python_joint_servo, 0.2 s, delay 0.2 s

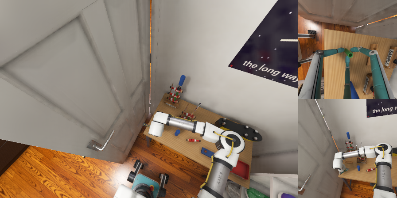R joints 107 15 -102 109 -107 74 -56, 500 98 29, 30 11 -95, 86 -45 23, 25, tips 0 -19 201, 16 9 201, -16 10 200. Torso joints 202. Base. Camera 213 24 985, 46 21 -86, 40 -91 0
arm.servo_j([1.864, 0.266, -1.779, 1.903, -1.872, 1.291, -0.984])
arm.gripper.move(0.025)
arm.move_thumb(0.000, -0.019, 0.201)
arm.move_index(0.016, 0.009, 0.201)
arm.move_middle(-0.016, 0.010, 0.200)
torso.move(0.202)
base.move(0.000, 0.000, 0.000)

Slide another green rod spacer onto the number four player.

arm.gripper.move(0.000)
arm.move_thumb(0.000, -0.009, 0.199)
arm.move_index(0.007, 0.004, 0.199)
arm.move_middle(-0.008, 0.004, 0.199)
